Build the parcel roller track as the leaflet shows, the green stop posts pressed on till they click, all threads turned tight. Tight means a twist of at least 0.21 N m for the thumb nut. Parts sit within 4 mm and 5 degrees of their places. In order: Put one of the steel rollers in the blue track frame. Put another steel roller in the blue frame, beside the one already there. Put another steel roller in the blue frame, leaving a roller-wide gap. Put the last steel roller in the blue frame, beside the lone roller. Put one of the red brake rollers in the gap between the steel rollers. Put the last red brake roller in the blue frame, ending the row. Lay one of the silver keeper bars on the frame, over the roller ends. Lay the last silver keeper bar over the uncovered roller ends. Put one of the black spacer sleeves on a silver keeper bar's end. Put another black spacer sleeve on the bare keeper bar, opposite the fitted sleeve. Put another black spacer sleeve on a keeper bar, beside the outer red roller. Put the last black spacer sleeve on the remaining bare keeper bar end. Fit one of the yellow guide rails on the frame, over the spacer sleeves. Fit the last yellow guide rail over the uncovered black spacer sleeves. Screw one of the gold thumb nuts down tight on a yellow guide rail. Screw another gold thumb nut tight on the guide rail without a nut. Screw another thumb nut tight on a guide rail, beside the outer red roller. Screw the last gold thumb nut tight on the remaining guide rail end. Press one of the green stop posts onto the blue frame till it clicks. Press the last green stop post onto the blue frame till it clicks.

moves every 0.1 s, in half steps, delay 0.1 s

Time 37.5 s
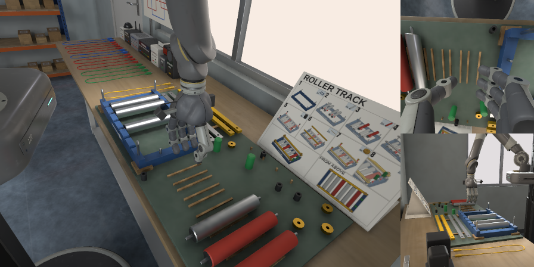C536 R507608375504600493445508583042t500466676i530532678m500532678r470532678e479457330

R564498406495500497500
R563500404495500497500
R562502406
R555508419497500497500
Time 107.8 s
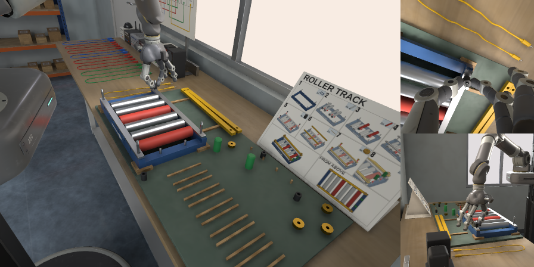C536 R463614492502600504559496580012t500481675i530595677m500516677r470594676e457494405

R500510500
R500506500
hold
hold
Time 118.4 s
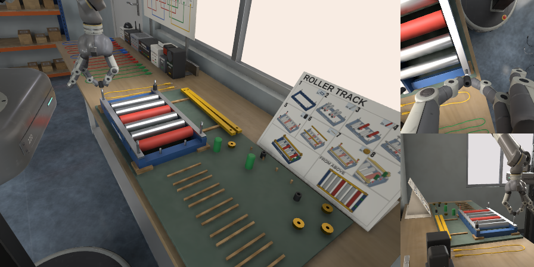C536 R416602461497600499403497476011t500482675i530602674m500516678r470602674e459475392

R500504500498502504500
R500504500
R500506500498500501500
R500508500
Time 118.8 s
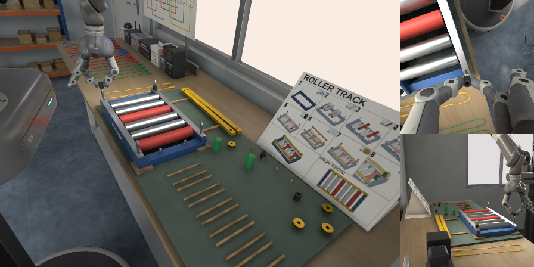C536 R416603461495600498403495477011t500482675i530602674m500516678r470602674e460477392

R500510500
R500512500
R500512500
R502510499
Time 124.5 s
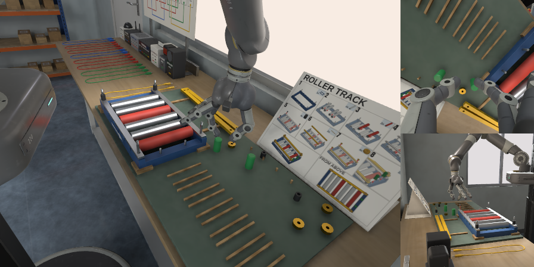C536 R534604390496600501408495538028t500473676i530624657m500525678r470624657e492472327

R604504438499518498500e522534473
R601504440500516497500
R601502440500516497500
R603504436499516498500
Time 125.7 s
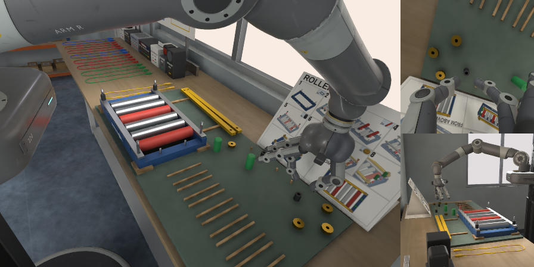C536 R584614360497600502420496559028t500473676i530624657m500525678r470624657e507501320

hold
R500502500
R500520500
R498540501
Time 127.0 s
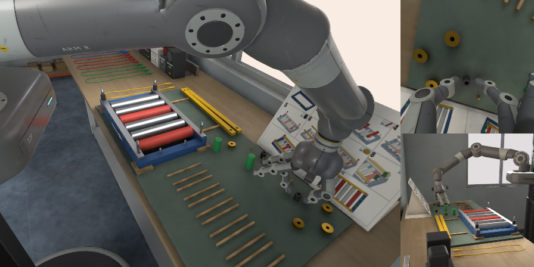C536 R584628360498600502420497559028t500473676i530624657m500525678r470624657e509510321

R500502500t500504500m500495500
hold
R502502499t500504500m500495500
Rt500504500m500495500
Rt500504500m500495500
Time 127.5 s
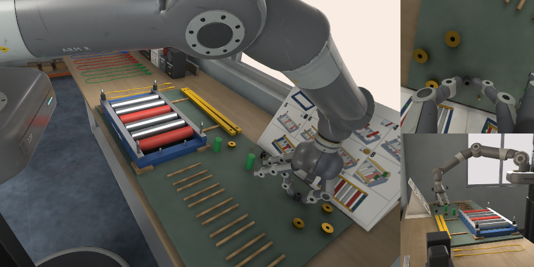C536 R584628360498600502420497559019t500477676i530624657m500520678r470624657e509510321

Rt500504500m500495500
Rt500501500m500498499
Rt500504499i500498502m500492497r500498502
Rt500508497i500494505m500486494r500494505
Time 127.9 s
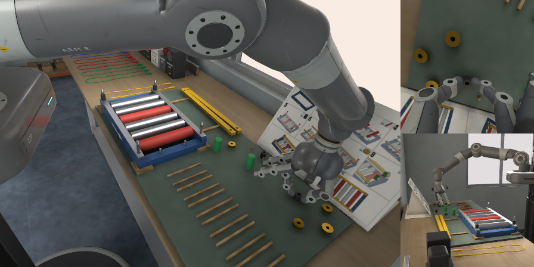C536 R584628360498600502420497559014t500479676i530624657m500517678r470624657e509510321

Rt500511496i500493506m500483493r500493506
R498498501i500492506r500492506
R498484501t500511496i500492506m500483493r500492506
R497466503500498500500i500492506r500492506e495480491
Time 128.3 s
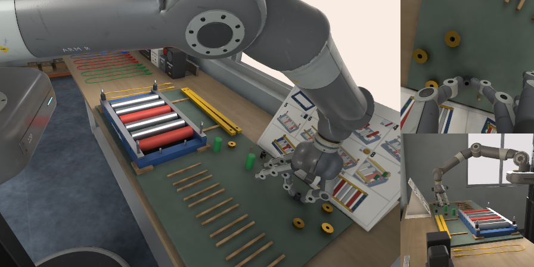C536 R584628360498600502420497559012t500480676i530616664m500515678r470616664e509510321

R483454511i500492505r500492505
R464454525500494503500i500492505r500492505
R444454545498482501500i500492505r500492505
R424458562500472500500i500492505r500492504
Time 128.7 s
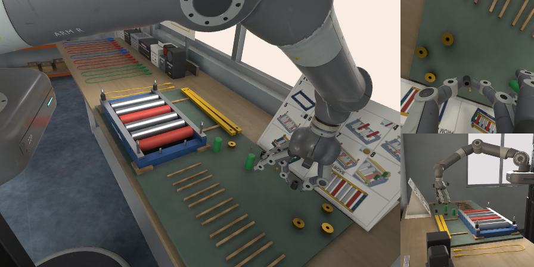C536 R580619363497600502418497557011t500480676i530607670m500515678r470607670e507502319

R412462569501468502500
R409468569500466503500
R409470569498464501500r500495502
R408472571500464500500
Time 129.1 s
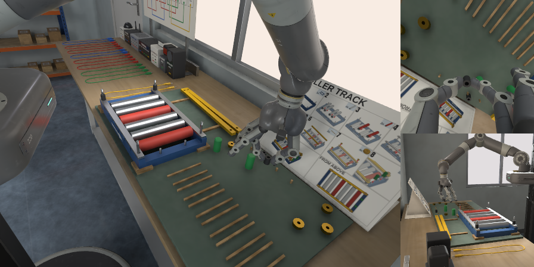C536 R559610379497600501406497533011t500480676i530600675m500515678r470599674e502488322

R407470573501464502500e481466518
R409470572500464503500
R411472571500464503500
R409472572501464502500
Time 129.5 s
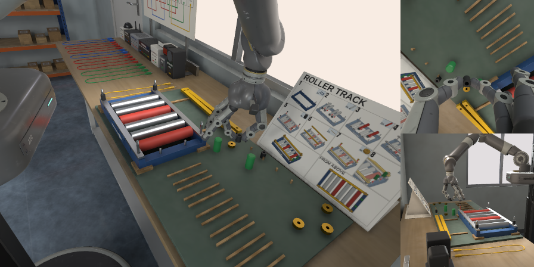C536 R542605393497600500400497509011t500480676i530600675m500515678r470595676e497479327

R411474571500464500500
R414478568498468501500
R426486558500478503500
R443498544501488502500
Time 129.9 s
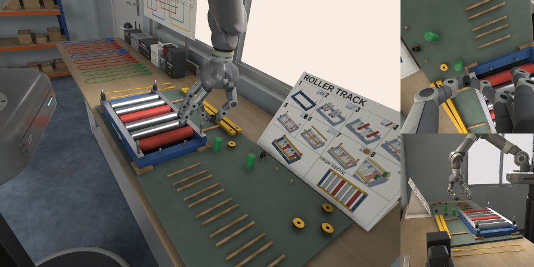C536 R520599411497600499402497480011t500480676i530600675m500515678r470595676e492473335

R468512524501494502500
R488520510
R498516501
hold
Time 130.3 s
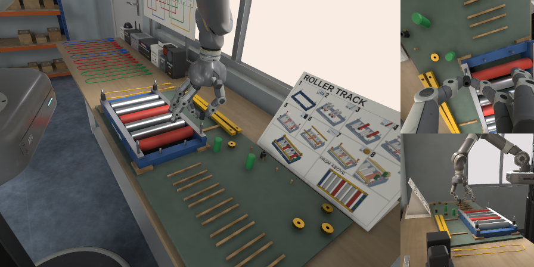C536 R513601416497600499403496476011t500480676i530600675m500515678r470595676e492473340

hold
hold
hold
R500502500
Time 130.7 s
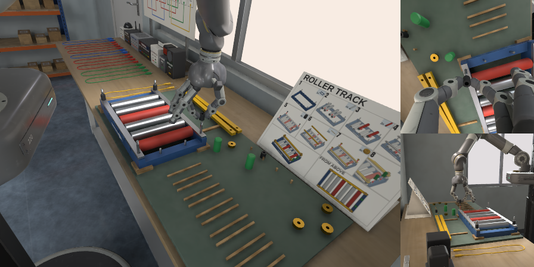C536 R514602415496600499403496476011t500480676i530600675m500515678r470595676e492474340

R500504500
R500506500
R500506500
R502506499
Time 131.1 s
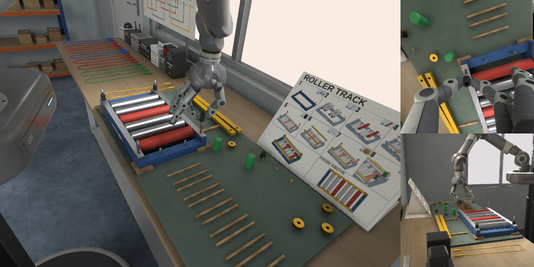C536 R514602415496600499403496476011t500480676i530600675m500515678r470595676e492474340

R502508499
R500510500
R501510502
R500510500t500511496m500484494
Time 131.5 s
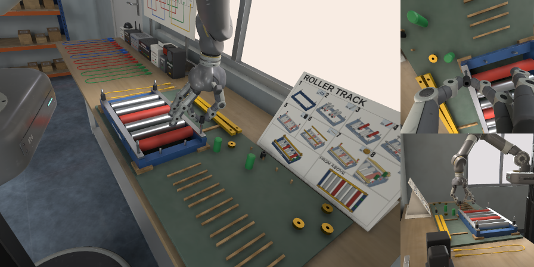C536 R514605415496600499403496476011t500480675i530600675m500515678r470595676e493475341

R500510500
R500510500
R500510500
R500510500
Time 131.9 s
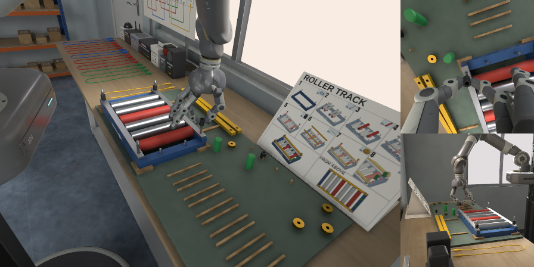C536 R514607415496600499403496476011t500481675i530600675m500515678r470595676e494476341

R500510500
R500510500
R500510500
R500508500e506508498
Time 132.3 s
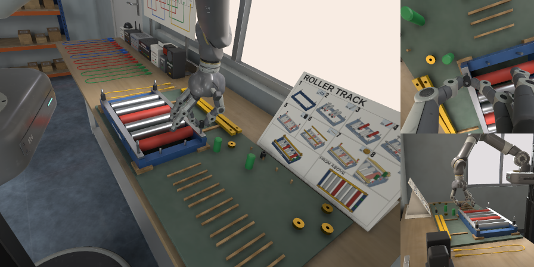C536 R514609415496600499403496476011t500481675i530600675m500515678r470595676e494478342

R500508500e506508498
R500510500e504506502
R500512500e503506503
R500510500e503506503
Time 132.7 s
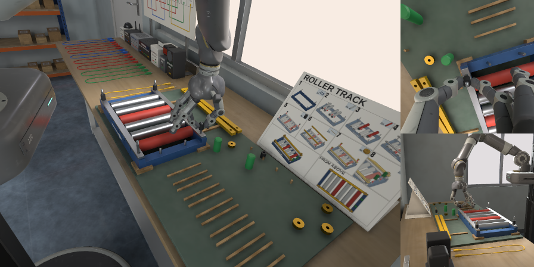C536 R514611415496600499403496476011t500481675i530600675m500515678r470595676e495479342

R500508500e504506502
R500508500
R500510500
R500512500
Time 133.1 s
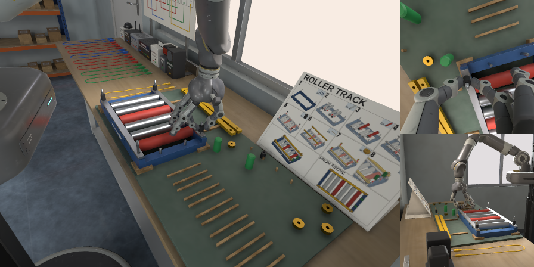C536 R514614415496600499403496476011t500481675i530600675m500515678r470595676e496481343

R500510500
hold
hold
hold
R499500498500502500500t500506498m500492497
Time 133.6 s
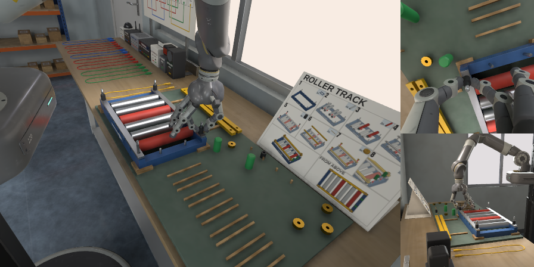C536 R514615415496600499403496476011t500481675i530600675m500515678r470595676e497482343

Rt500499500m500499500
Rt500498500m500501500
R500500500t500497500m500502500
Rt500497500m500504500
Rt500494500i500507496m500508500r500508496
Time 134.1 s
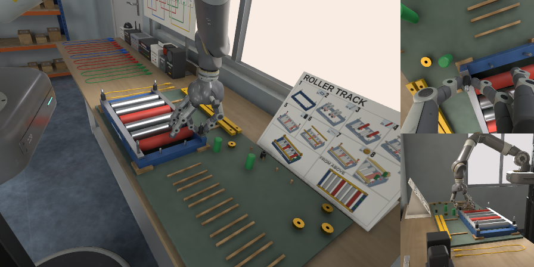C536 R514615415496600499403496477016t500478676i530600675m500517678r470595676e497482343

Rt500496500i500514491r500516491
Ri500514491m500504500r500517490
R500496500i500514490r500516490
R500482500i500512490r500512491
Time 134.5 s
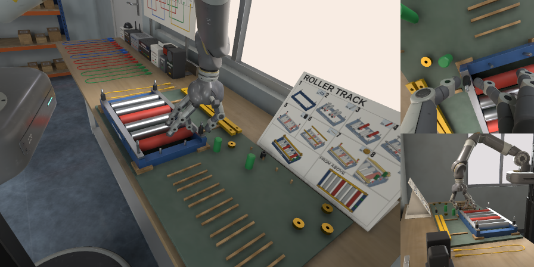C536 R514615415496600499403496477027t500474676i530611668m500524678r470608669e497482343

R502464499500502500500i500509492r500510492
R502446499500504500500i500506495r500507494
R507436499500506500500
R522444495500512500500r500503498
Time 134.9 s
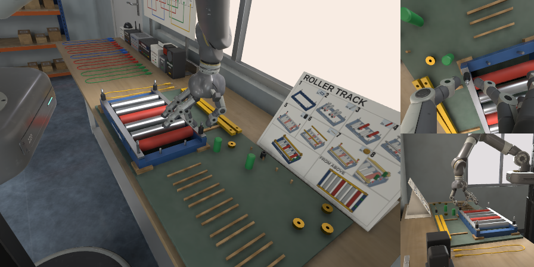C536 R514610415496600499402496478027t500474676i530622659m500524678r470621660e494477341

R542458491500518500500
R566476486498524501500
R585492483498528501500
R602504479500534500500
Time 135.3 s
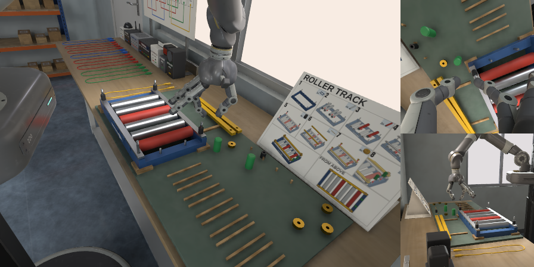C536 R521598414497600500401497489027t500474676i530624657m500524678r470625656e493474338

R613510475500536500500e527546495
R616514475500538500500e528552499
R614516474500538497500e528554508
R605518479500534497500
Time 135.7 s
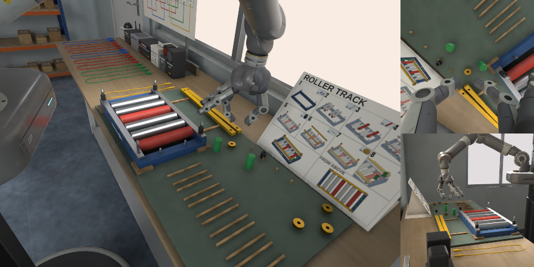C536 R547600408495600501402495519027t500474676i530624657m500524678r470625657e499484338

R589526482499530498500
R562540489500522497500
R536550493500514497500
R516550497500508497500
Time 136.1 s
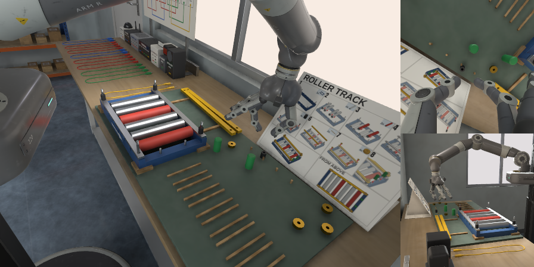C536 R567606404496600501409496541027t500474676i530624657m500524678r470625657e504496341

R503542500
R498522501
hold
hold
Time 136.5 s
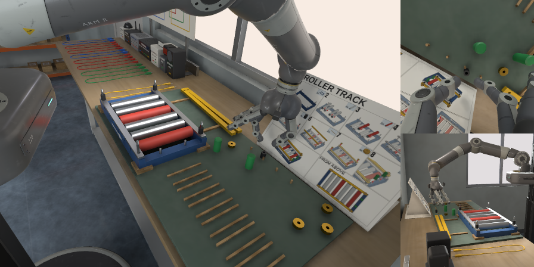C536 R569615404497600501410496544027t500474676i530624657m500524678r470625657e505502343

R500500500
R500506500
R498524501
R498540501
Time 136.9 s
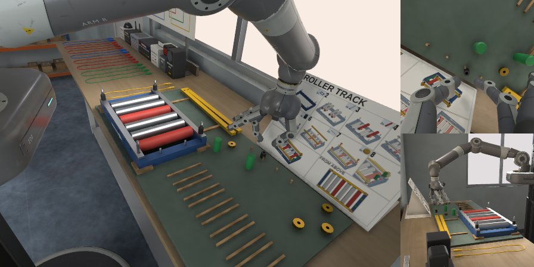C536 R569615404497600502410497544027t500474676i530624657m500524678r470625657e505502343

R500548500
R500546500
R500536500
R499524498
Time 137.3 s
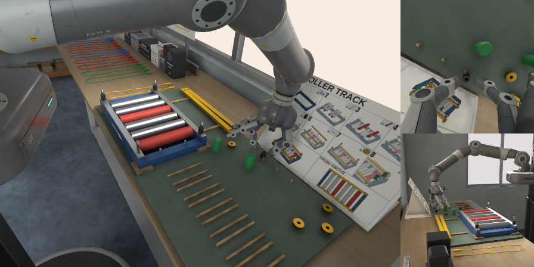C536 R569625404497600501410497544027t500474676i530624657m500524678r470625657e506508344

R500510500
hold
R498500501
hold
